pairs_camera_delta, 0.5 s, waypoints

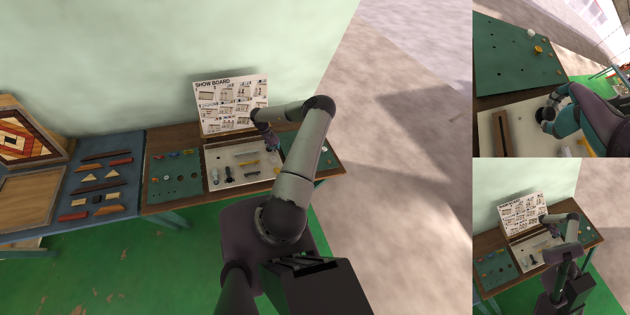R 208 -68 987, 0 49 87, 81 51 -29, 35, tips 15 21 124, 24 71 125, 6 72 125, -10 41 59, -22 40 53. Base. Head -12 60. Camera 1753, 0 -50 -87

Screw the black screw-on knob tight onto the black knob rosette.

position x=-3 y=-2 z=+0 rotation rx=+0.1 ry=-34.5 rz=-60.7 grip=-1 thumb thumb_x=+0 thumb_y=+0 thumb_z=+0 index index_x=+0 index_y=+0 index_z=+0 middle middle_x=+0 middle_y=-1 middle_z=+0 ring ring_x=+0 ring_y=+0 ring_z=+6 little little_x=+0 little_y=-1 little_z=+5 | base forward=+0 left=+0 turn_left=+0.0
